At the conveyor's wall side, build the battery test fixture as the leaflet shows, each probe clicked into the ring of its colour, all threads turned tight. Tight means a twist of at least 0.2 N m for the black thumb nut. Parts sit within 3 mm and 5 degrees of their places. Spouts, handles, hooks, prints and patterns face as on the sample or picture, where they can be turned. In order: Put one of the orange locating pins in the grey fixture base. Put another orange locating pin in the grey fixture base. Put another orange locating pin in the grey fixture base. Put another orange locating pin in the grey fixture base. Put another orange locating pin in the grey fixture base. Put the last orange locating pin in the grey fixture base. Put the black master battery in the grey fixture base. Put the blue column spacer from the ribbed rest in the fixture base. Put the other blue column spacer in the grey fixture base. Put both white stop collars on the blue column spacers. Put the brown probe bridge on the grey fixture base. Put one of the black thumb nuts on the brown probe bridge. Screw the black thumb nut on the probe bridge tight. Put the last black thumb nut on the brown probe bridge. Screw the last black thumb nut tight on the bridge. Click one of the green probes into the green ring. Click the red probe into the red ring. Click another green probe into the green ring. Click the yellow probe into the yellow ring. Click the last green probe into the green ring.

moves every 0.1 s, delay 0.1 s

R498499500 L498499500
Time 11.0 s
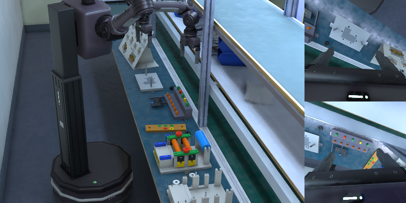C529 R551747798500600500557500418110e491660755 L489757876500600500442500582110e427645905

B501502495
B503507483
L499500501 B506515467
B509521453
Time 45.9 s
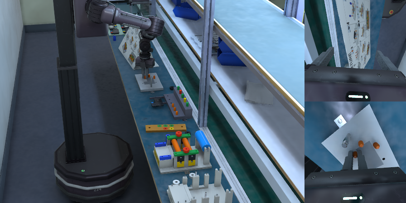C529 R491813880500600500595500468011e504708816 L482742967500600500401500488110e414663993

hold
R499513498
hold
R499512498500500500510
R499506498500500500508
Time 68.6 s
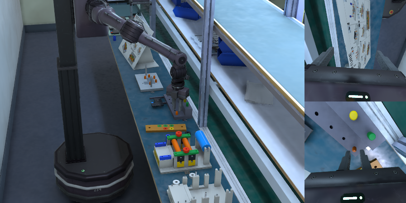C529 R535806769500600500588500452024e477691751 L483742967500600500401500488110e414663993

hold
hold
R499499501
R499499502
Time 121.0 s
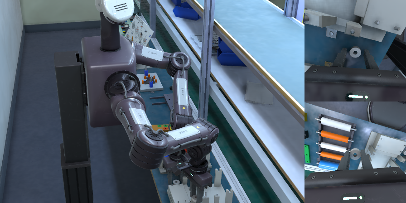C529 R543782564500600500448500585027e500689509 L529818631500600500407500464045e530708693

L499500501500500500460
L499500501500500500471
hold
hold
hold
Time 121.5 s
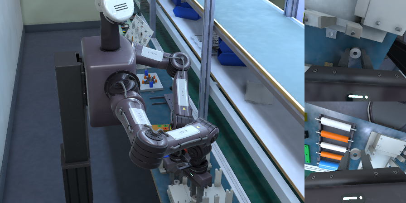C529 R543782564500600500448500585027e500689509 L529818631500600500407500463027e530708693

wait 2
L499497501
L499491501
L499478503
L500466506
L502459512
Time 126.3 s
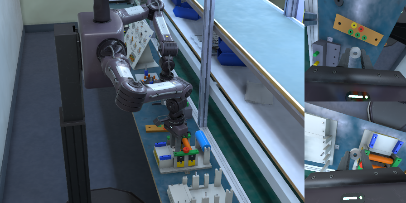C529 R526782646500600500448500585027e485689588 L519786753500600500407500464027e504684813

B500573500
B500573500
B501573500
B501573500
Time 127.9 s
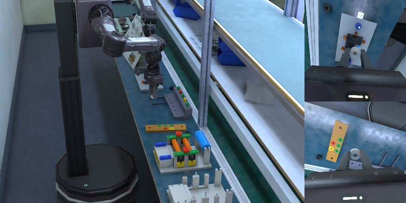C529 R503782761500600500448500586027e461689704 L496786868500600500407500464027e481684929

B500539500
B500534500
B500530500
B500525500
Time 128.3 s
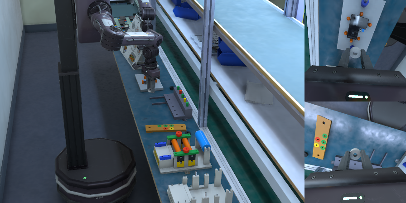C529 R500782778500600500448500585027e457689721 L493786884500600500407500464027e477684946

B500520500
B500514500
B500509500
hold
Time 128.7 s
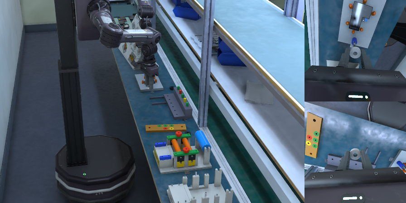C529 R498782785500600500448500586027e456689730 L491786892500600500407500464027e475684955

hold
hold
hold
hold
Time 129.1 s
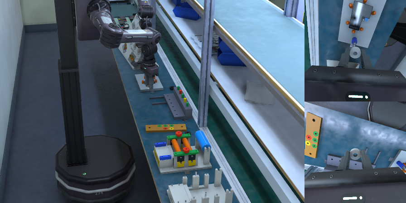C529 R498782785500600500448500585027e455689731 L491786892500600500407500464027e475684956

hold
L499507501
L500515501
L501518501
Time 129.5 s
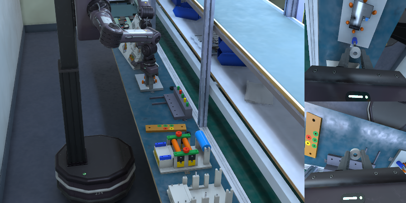C529 R498782786500600500448500585027e456689731 L491788892500600500407500464027e475685956

L501515501
L499509501
hold
hold
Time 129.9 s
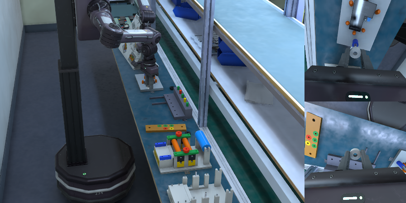C529 R498782785500600500448500586027e456689731 L492794892500600500407500464027e476688955

hold
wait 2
L500501500
L500504499
L499506500
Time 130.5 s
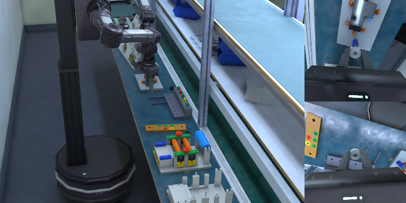C529 R498782785500600500448500586027e455689731 L492794892500600500407500464027e476689955

L499507501
L499509501
L499509500
L499505500
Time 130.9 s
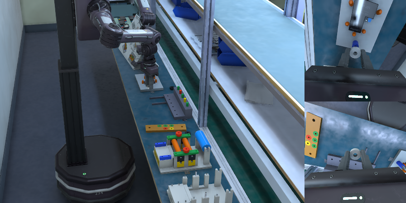C529 R498782785500600500448500586027e455689731 L492797892500600500407500464027e477691954

hold
hold
hold
hold
L499507501
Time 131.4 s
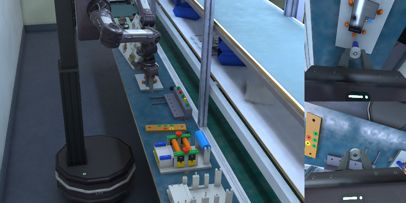C529 R498782785500600500448500586027e455689731 L492799892500600500407500464027e477691954

L499515501
L499516501
L499512500
L499506501500500499500
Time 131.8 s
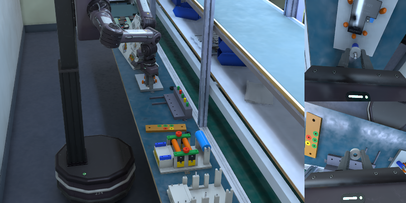C529 R498782785500600500448500586027e456689731 L492804892500600500407500464027e477695953

hold
hold
L499501501500500500510
hold
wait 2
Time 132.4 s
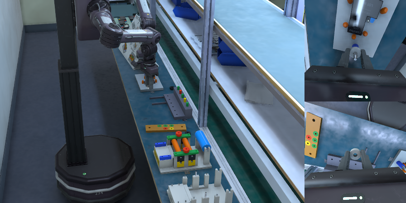C529 R498782785500600500448500586027e456689731 L492805892500600500407500464027e477695952

hold
hold
hold
hold
hold
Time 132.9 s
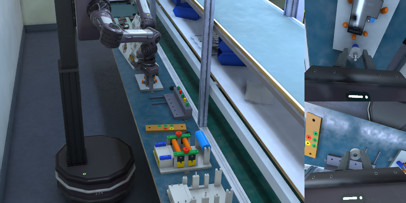C529 R498782785500600500448500586027e456689731 L492805892500600500407500464037e477696952

R499501513 L500489500
R500502527 L499479502
R500503540 L495469511500497500500
R500504549 L490464520500494500500
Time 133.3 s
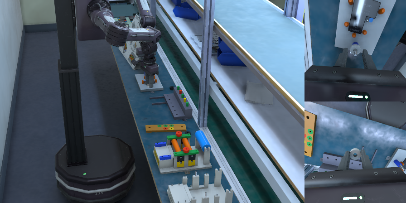C529 R499783793500600500448500586027e462688733 L492799892500600500407500463037e477693954

R500505552 L485466532500490500500
R500505552e554494541 L480472541500487500500e466481537
R500505552e549496545 L478476545500486500500e458483539
R500504551e543501548 L478478545500486500500
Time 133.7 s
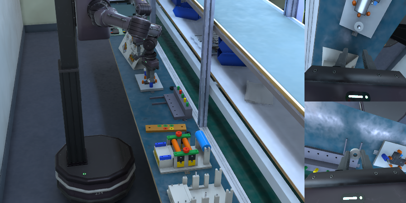C529 R499785816500600499448500585027e486685748 L485785908501600500414501449037e466684968

R500505551e537504550 L478484546500485501500
R501505551e531507551 L477490548500485501500
R501506550e526508551 L477497549500484500500
R500508547e521507549 L477501549500484500500
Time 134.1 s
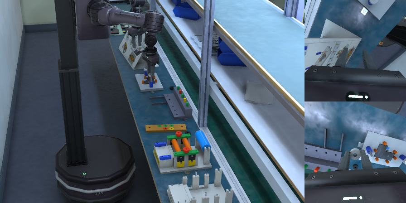C529 R500788838500600500448500586027e503686770 L476779928500600500428500430037e441681983

R500511535e512509538 L476504548501484500500
R500514521 L477505547501485500500
R500509508 L481504538500488500500
L486502527501491501500
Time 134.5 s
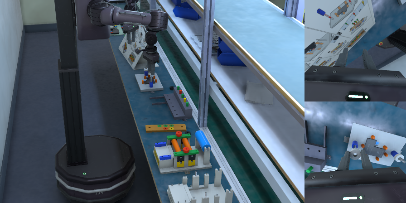C529 R500793852500600499448500585027e509690787 L466781950501600499446500416037e412687989

L492501515501494501500
hold
hold
L500499499
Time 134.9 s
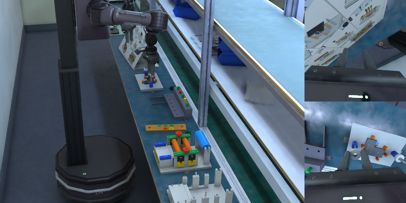C529 R500793852500600500448500586027e509691787 L464782955500600499452499412037e402690988

hold
hold
L499498498
R499500498 L500498496
hold
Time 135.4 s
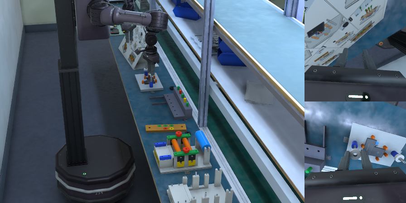C529 R500793852500600500448500585027e509691787 L464782955500600500452500412037e402689988

hold
hold
R499501498
R500504498
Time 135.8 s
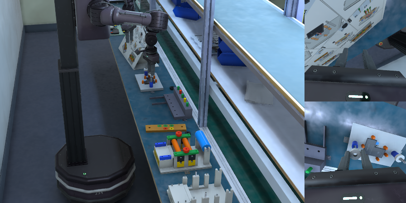C529 R500793852500600500448500585027e509691787 L464782955500600500452500412037e403689988

R500507498
R499508498
R499508499
R499508499
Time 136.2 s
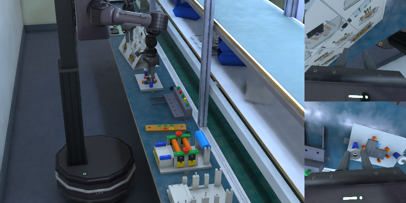C529 R500797851500600500448500586027e509692787 L464782955500600500452500412037e403689988

R499505499
hold
hold
R499507499
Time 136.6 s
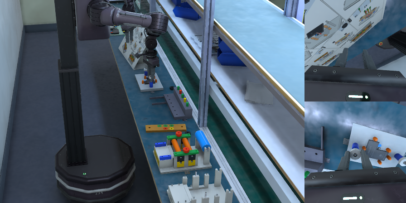C529 R500798851500600500448500586027e509694787 L464782955500600500452500412037e403689988

R500515499
R500516499
R499512499
R499506499
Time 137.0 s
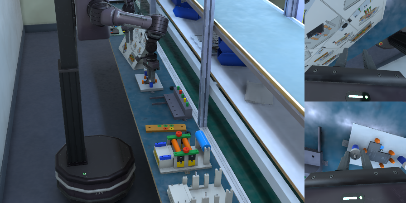C529 R500804851500600500448500586027e509697788 L464782955500600500452500412037e403689988

hold
hold
hold
R499501499500500500510
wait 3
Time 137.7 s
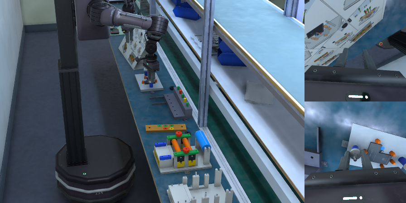C529 R500805851500600500448500586027e509697789 L464782955500600500452500412037e403689988

hold
R500500499
hold
hold
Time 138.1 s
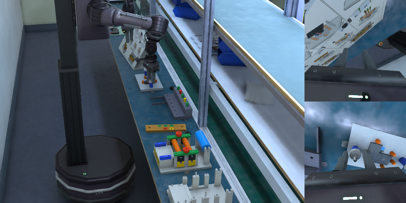C529 R500805851500600500448500585037e509698789 L464782955500600500452500412037e403689988

R499499499
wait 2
R499491499
R499482499
R499477499
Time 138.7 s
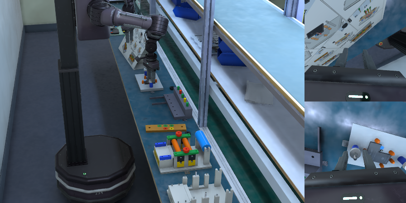C529 R500803851500600500448500585037e509697788 L464782955500600500452500412037e403689988

R500476496500500500533
R504477484500502500500
R507481469500504500500
R509490457500505500500e486489458
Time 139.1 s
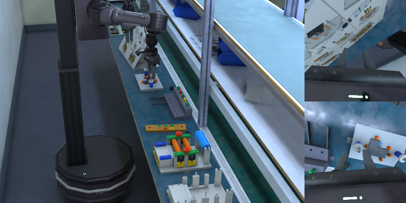C529 R502793847500600500450500587042e508691783 L464782955500600500452499412037e403689988

R511499450500506500500e481492456
R512504448500507500500e477496456
R512506449500507500500e474498459
R512506450500506500500
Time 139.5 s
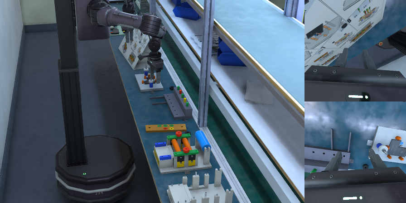C529 R507792825500600500458500591070e500687764 L464782954500600500452500412037e403689988

R513507449500506500500
R512507449500506500500
R512507449500507500500e468507473
R512507449500507500500
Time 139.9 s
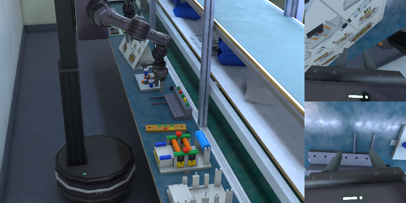C529 R513795803500600500467500594070e486688748 L464782954500600500452500412037e403689988

R512507449499506500500
R512507450499506500500
R512507450500506500500
R512507450500506499500
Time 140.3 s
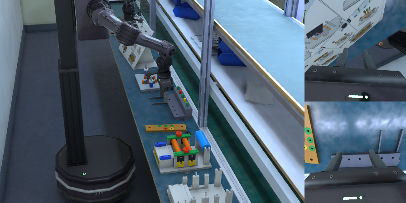C529 R518799781499600500477500597070e474690739 L464782954500600500452500412037e403689988

R512507450500507499500
R512507449500507500500
R512507450499506500500
R512508451499506500500
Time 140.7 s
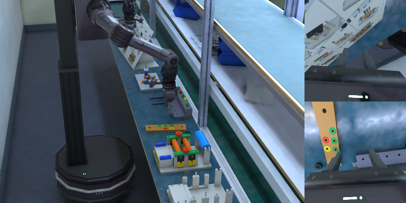C529 R524802758500600500486500599070e467690735 L464782954500600500452500412037e403689988

R511511454500507499500
R508514466500505499500
R504516481
R502511493
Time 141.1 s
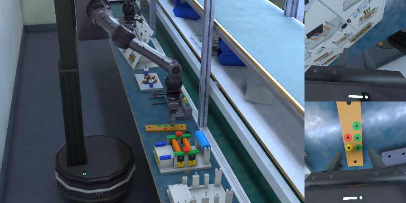C529 R528808741500600500494500600070e469692736 L464782954500600500452500412037e403689988

hold
hold
hold
hold
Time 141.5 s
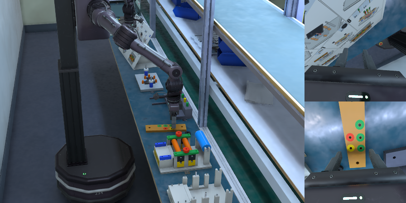C529 R529810740500600500494500600070e471693737 L464782954500600500452500412037e403689988

hold
R499499501
R499499502
hold
hold
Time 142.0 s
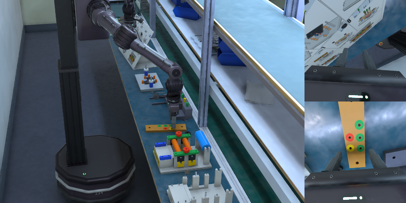C529 R529810740500600500494500600070e471693737 L464782954500600500452500412037e403689988

hold
R491501500
R483502500
R478502500
R479503500
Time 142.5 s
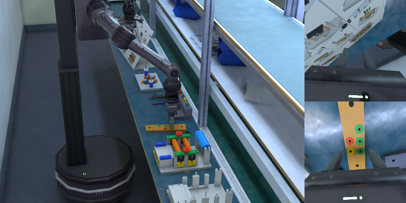C529 R525811740500600500494500600070e468693736 L464782954500600500452500412037e403689988

R487511500
R495518500500500500460
R500515500500500500460
R500507501500500500460
